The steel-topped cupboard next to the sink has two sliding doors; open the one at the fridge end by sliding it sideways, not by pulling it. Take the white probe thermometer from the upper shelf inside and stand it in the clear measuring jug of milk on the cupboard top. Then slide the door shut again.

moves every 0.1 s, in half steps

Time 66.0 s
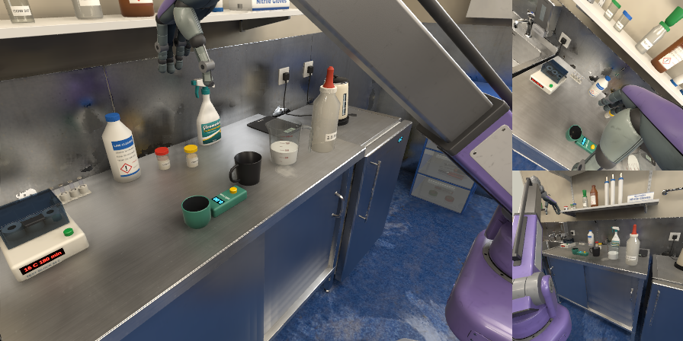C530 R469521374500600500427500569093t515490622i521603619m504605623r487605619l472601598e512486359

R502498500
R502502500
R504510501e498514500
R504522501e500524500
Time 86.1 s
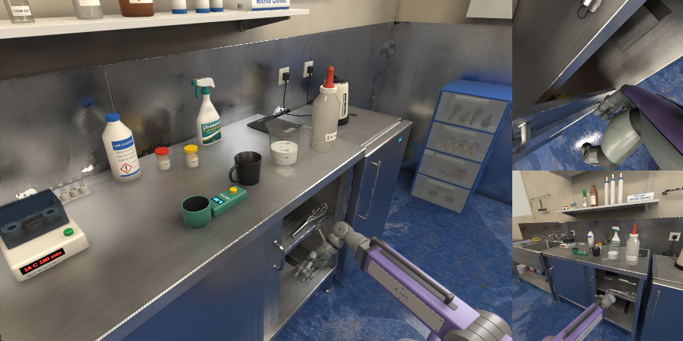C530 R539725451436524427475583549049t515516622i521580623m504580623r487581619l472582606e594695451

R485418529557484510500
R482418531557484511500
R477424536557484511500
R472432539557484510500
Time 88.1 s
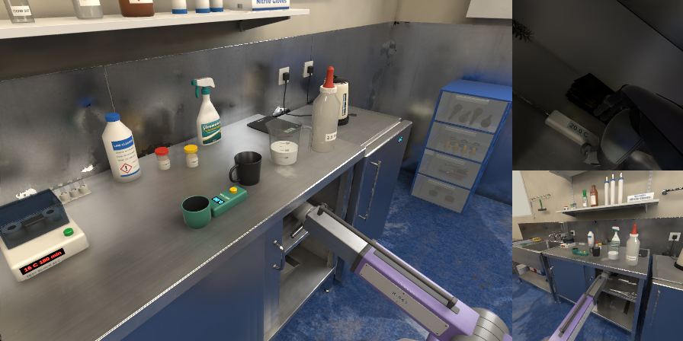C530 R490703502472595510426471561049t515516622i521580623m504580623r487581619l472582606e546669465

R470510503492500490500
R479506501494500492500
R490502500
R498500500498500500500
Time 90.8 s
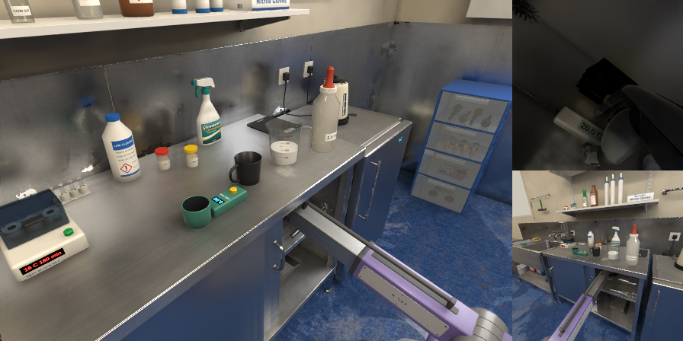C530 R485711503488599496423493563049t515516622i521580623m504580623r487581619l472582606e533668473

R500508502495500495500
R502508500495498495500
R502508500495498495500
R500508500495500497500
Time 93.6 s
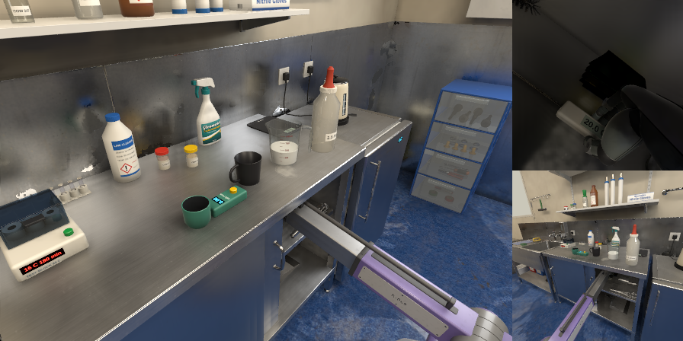C530 R485715503492599491422500563027t516526621i521568623m504567622r487567619l473565608e531669476

hold
R502486499507500506500
R506474499513500513500
R518466500516500518500
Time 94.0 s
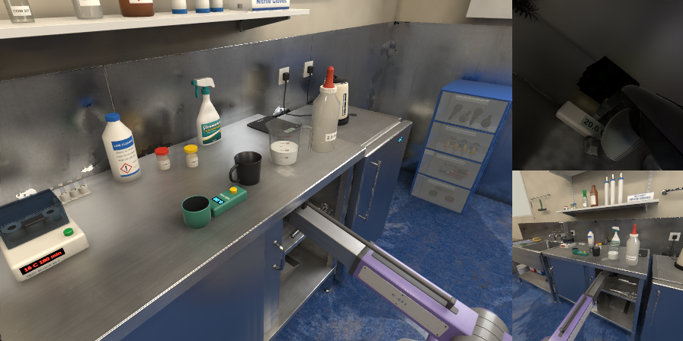C530 R486711503486599497423491563027t516526621i521568623m504567622r488566619l473565608e533669474

R531466501518502521500
R553470500516502518500
R576474500515502516500
R601480499511504513500
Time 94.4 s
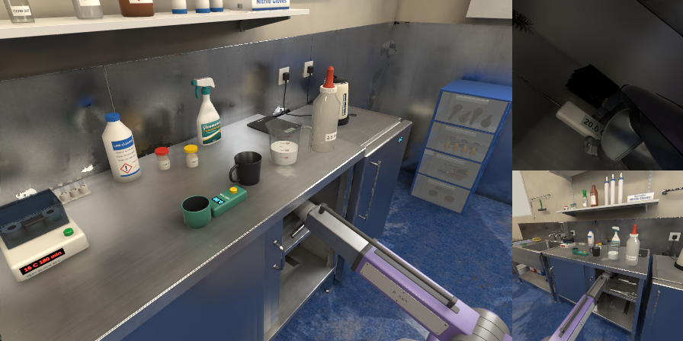C530 R498705503474596509426474562027t516526621i521568623m504567622r488566619l473565608e548669468

R619482500510506511500
R628480498508506508500
R629478496507504504500
R627474495506502499500
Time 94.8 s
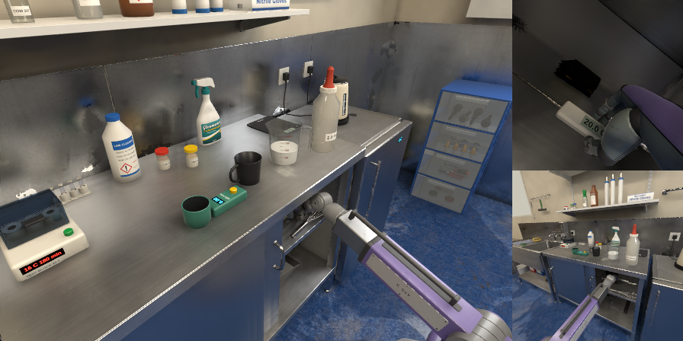C530 R524701503470594516430467563027t516526621i521567623m504567622r488566619l473565608e573670461

R625468495505502497500t500521493m501494498
R622460490504502493500
R619454485502502490500
R616450478501500488500
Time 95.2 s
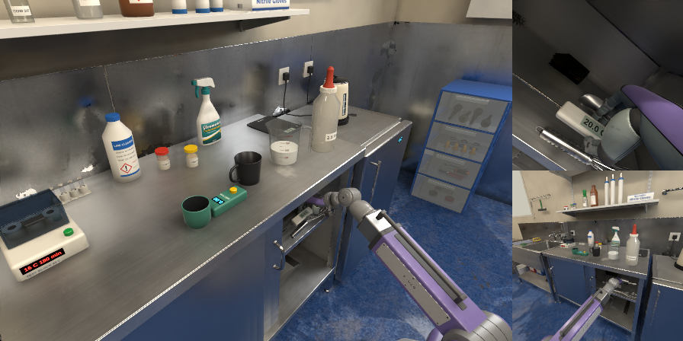C530 R550693500474595519429468563027t515525621i521567623m504567622r488566619l473565608e594664456

R613446473499498485500
R607442466500496484500
R606436461500494482500
R597430455501494480500
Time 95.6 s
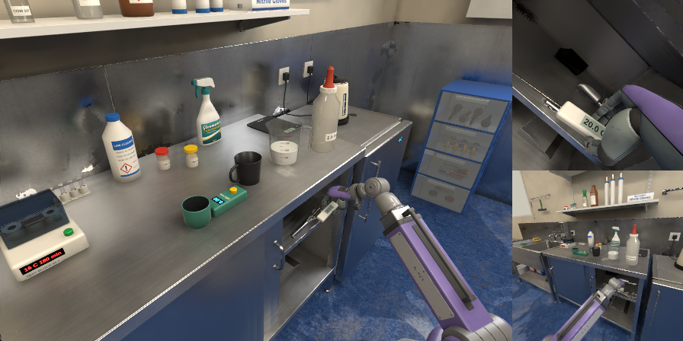C530 R573681492484597519424476560027t515525621i521567623m504567622r488566619l473565608e611652449

R589424453503494480500
R574424456507494481500
R561426459509494481500
R543440467508494485500
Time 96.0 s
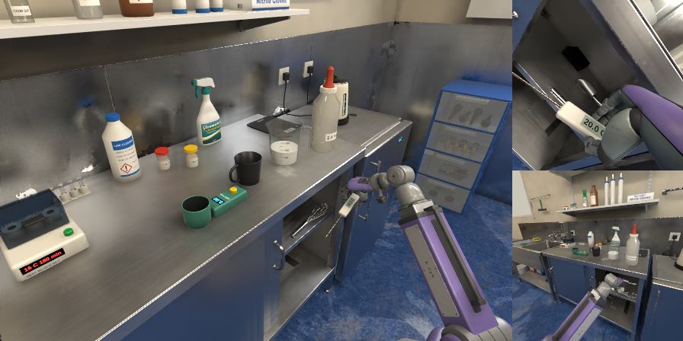C530 R588665483496597524419482556027t515525621i521567623m504567622r488566619l473565608e621638440

R526454475505496489500
R511474488
Rt499521493r500497499
R502498500500500498500
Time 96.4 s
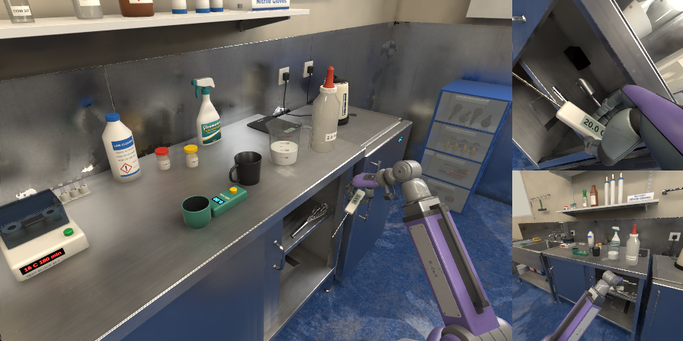C530 R591661481499597526418484555027t515526621i521567623m504567622r488567619l473565608e622633438

hold
R500498500
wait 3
R500500500
hold
hold
R500498500
hold
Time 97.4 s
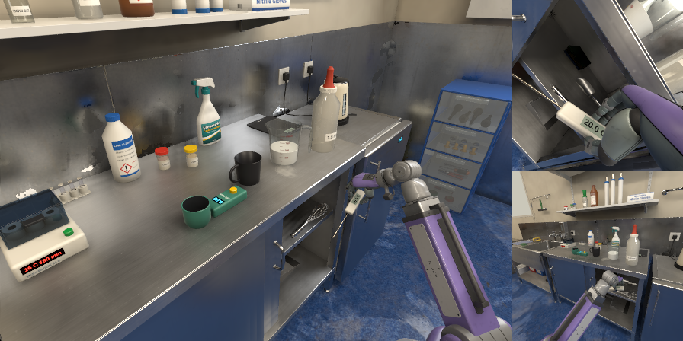C530 R590661481499597526418485554027t515526621i521567623m504567622r487567619l472565608e622633438

R500496500
R500490500e500492502
R500480500e501482502
R500470500e501472502
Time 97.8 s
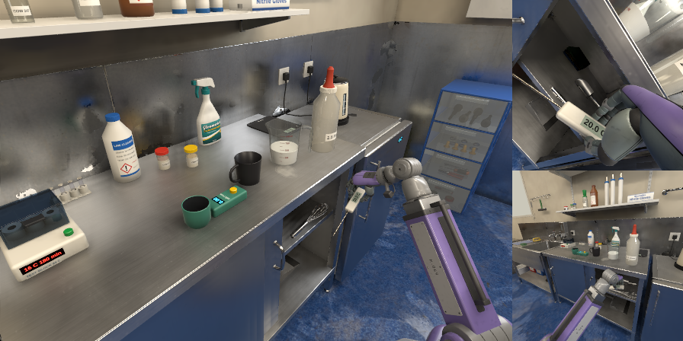C530 R590658481499597526417485554027t515526621i521567623m504567622r487567619l472565608e622630438

R500462500e500462500
R500454500e500454500
R502446500e502448500
R502444500e500446502
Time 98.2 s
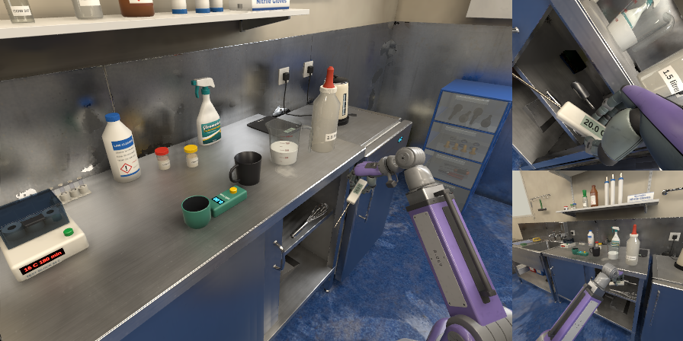C530 R590648481499597526418485554027t515526621i521567623m504567622r487567619l472565608e622621438

R500448500e500450502
R500454500e500454500
R500458498e502458500
R500454498e502456500
